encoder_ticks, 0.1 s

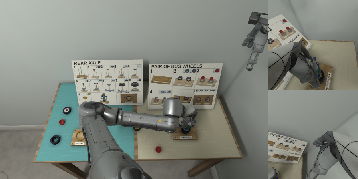R joints 106 35 -57 84 -108 100 -113, 605 47 554, 0 0 -100, 100 0 0, 104, tips 9 -10 133, 25 112 135, 7 113 135, -11 113 131. L joints 36 54 -63 126 33 -54 63, 531 108 120, -13 -26 -96, -91 40 2, 21, tips 16 -25 122, 17 -77 123, 7 -47 79, -10 -44 70. Torso joints 832. Base. Camera 80 224 908, 55 25 -80, 40 -92 -1
3250,2448,1404,3001,818,3189,763,104,9,-10,133,25,112,135,7,113,135,-11,113,131,2457,2661,1333,3477,2421,1434,2768,21,16,-25,122,17,-77,123,7,-47,79,-10,-44,70,832,0,0,2048

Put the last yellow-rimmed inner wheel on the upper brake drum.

3250,2448,1404,3001,818,3189,763,104,9,-10,133,25,112,135,7,113,135,-11,113,131,2461,2667,1335,3480,2429,1434,2767,21,16,-25,122,17,-76,123,7,-47,80,-10,-43,71,832,0,0,2048
